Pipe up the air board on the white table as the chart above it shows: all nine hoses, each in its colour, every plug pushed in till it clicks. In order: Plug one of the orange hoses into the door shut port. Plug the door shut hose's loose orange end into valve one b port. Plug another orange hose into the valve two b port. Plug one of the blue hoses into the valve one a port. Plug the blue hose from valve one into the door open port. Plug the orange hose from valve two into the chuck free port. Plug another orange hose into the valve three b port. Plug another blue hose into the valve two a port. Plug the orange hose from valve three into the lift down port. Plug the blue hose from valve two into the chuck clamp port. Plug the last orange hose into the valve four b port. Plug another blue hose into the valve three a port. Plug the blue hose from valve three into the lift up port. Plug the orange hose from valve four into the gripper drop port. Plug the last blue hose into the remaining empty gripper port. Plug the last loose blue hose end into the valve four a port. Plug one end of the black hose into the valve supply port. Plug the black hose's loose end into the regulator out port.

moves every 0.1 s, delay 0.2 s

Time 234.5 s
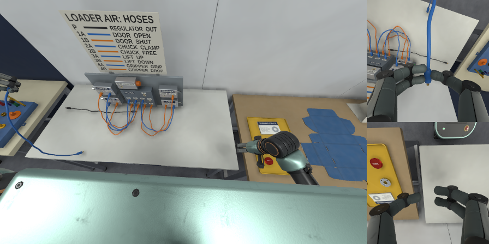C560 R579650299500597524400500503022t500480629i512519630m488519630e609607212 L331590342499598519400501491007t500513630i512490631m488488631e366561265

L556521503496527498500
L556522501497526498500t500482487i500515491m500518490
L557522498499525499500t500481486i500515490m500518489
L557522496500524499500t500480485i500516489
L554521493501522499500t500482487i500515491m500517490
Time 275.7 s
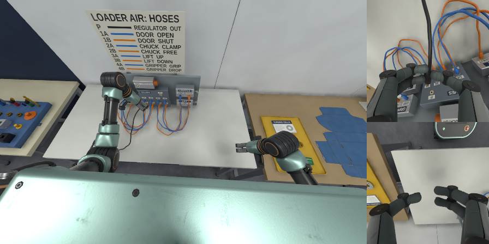C560 R579650298500597524400500503022t500480629i512519630m488519630e609607212 L443644360519597515417508555005t500513630i512493631m488488632e424618277

L534525532499475497500
L527520531500479497500
L519514528500485498500
L509508522501491499500
L502503515501496499500
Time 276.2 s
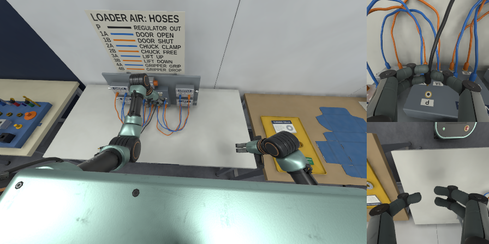C560 R579650298500597524400500503022t500480629i512519630m488519630e609607212 L460657377517597519402514516005t500513630i512494631m488488632e444615287

L499500507
Lt500483488i500514491m500516491
Lt500485490i500512492m500514492
hold
hold
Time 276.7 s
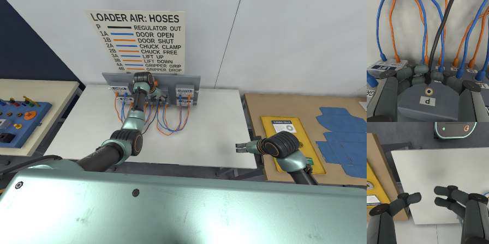C560 R579650298500597524400500503022t500480629i512519630m488519630e609607212 L462658383517596521402515511005t500513630i512494631m488488632e446610292

hold
L498499499
L497500500
hold
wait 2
L499498500
